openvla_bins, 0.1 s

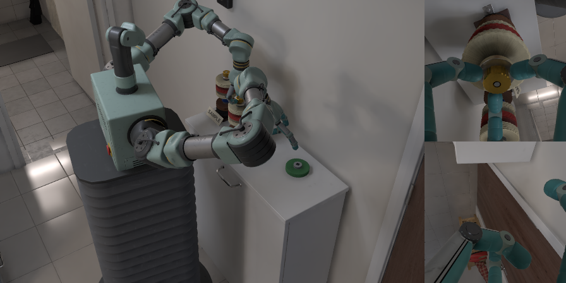R 212 -10 1547, 44 66 61, 89 -41 -19, 91, tips 0 27 98, 58 33 147, -58 33 147. L 109 -159 1905, 2 77 64, -74 44 -51, 33, tips 0 26 132, 19 -13 132, -21 -12 132. Base. Camera 1307, -2 -77 -64

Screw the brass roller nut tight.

128 128 128 128 128 128 164 128 128 128 128 128 128 128 128 128 128 128 129 127 96 102 61 128 128 128 129 128 129 128 128 128 128 128 128
